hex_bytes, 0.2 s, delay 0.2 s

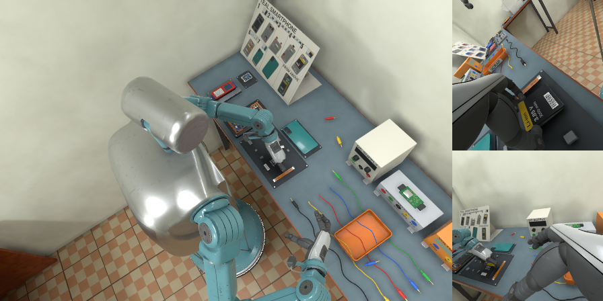R 67 998 215, -43 57 69, 85 0 53, 96, tips 15 -12 123, 21 106 124, 4 106 125. L 2 1213 526, 0 100 0, -53 0 85, 34, tips 16 -13 113, 15 -80 113, 7 -45 64. Base. Camera 1224, -16 88 44, 98 17 0

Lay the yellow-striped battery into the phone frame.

8008008008008008000008008008008008008008008008007E68917A0800800800CC2800800800800800800800800800800800800
